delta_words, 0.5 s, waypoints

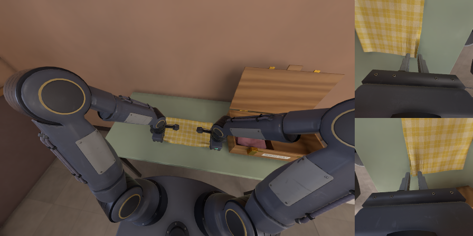R 190 609 295, 2 99 14, 16 -14 98, 20. L -88 609 337, 2 99 14, -16 14 -98, 20. Base. Camera 651, 0 79 62, 100 0 0

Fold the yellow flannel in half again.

R right 1 up 19 away 5 tipnear 1 cw 5 tipleft 1 open 8 L right 2 up 21 ccw 7 open 8 B500500500
